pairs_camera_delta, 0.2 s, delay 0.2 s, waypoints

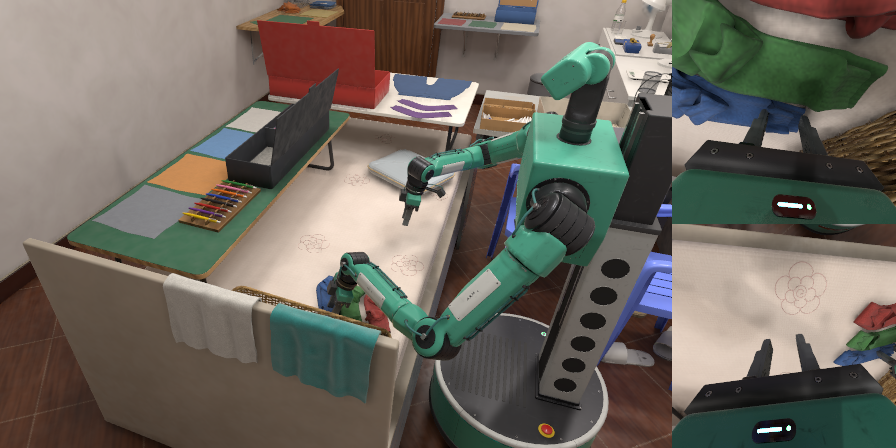R 254 -18 1740, -17 81 57, -10 56 -82, 35. L -14 285 1571, -35 79 51, 11 58 -81, 45. Base. Camera 1150, 0 -82 -57

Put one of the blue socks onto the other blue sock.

R: position x=+0 y=+0 z=+0 rotation rx=+0.0 ry=+0.6 rz=+0.3 | L: position x=+0 y=+1 z=+1 rotation rx=-0.1 ry=+0.1 rz=+0.0 grip=-3 | base forward=+0 left=+0 turn_left=+0.0
